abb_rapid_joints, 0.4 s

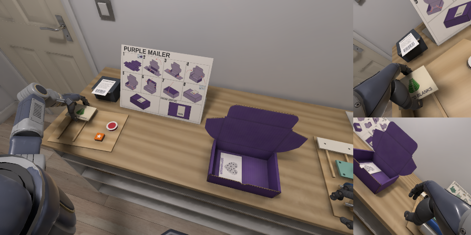R joints 96 5 -30 118 58 -101 -57, 338 -376 138, 30 8 -95, 92 25 31, 39, tips 15 20 124, 24 74 126, 6 74 125, -10 41 67, -21 39 60. L joints 67 56 -43 40 59 -59 -44, 513 616 36, -1 0 -100, -100 -7 1, 74, tips 15 -4 125, 23 -94 126, 6 -93 125, -10 -42 57, -22 -41 51. Torso joints 601. Base. Head 16 50. Camera 107 23 658, 62 18 -77, 28 -96 0
T_ROB_R: MoveAbsJ [95.7,5.4,-29.6,118.2,58.5,-100.7,-57.3], vmax, fine, tool0;
T_ROB_R: g_MoveTo 39.4;
T_ROB_R: Set_thumb [14.8,19.7,124.1];
T_ROB_R: Set_index [23.6,74.1,125.6];
T_ROB_R: Set_middle [6.0,74.2,125.4];
T_ROB_R: Set_ring [-10.1,40.5,66.9];
T_ROB_R: Set_little [-21.0,39.4,59.9];
T_ROB_L: MoveAbsJ [66.6,56.1,-43.2,39.7,59.2,-59.1,-43.8], vmax, fine, tool0;
T_ROB_L: g_MoveTo 74.4;
T_ROB_L: Set_thumb [15.0,-4.1,125.1];
T_ROB_L: Set_index [23.3,-94.3,125.5];
T_ROB_L: Set_middle [6.1,-92.7,125.3];
T_ROB_L: Set_ring [-10.3,-41.6,56.6];
T_ROB_L: Set_little [-21.7,-41.5,51.1];
Set_torso [600.7];
Set_base [0.0,0.0,0.0];
Set_head [16.0,49.9];

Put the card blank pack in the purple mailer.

T_ROB_R: MoveAbsJ [95.6,5.4,-29.7,118.1,58.4,-100.7,-57.3], vmax, fine, tool0;
T_ROB_R: g_MoveTo 39.3;
T_ROB_R: Set_thumb [14.9,19.6,124.2];
T_ROB_R: Set_index [23.6,74.2,125.6];
T_ROB_R: Set_middle [5.9,74.2,125.4];
T_ROB_R: Set_ring [-10.2,40.6,66.9];
T_ROB_R: Set_little [-20.9,39.5,59.5];
T_ROB_L: MoveAbsJ [67.4,57.4,-43.0,43.0,58.3,-62.3,-41.0], vmax, fine, tool0;
T_ROB_L: g_MoveTo 58.9;
T_ROB_L: Set_thumb [15.0,-13.2,125.1];
T_ROB_L: Set_index [23.3,-86.6,126.5];
T_ROB_L: Set_middle [6.8,-89.0,125.3];
T_ROB_L: Set_ring [-10.3,-43.6,55.6];
T_ROB_L: Set_little [-21.1,-40.6,52.0];
Set_base [0.0,-0.2,0.0];
